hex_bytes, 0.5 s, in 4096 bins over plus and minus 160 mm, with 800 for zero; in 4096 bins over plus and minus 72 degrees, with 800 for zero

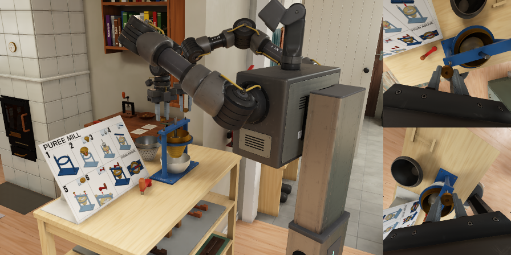R -23 400 1477, 0 100 -1, 98 0 20, 27. L -116 393 1307, 0 100 -1, 86 0 52, 27. Base. Camera 680, 0 32 95, 100 -1 0

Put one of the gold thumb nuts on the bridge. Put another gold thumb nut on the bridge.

800800800800800800FFF81C84484F800800800D87800800800
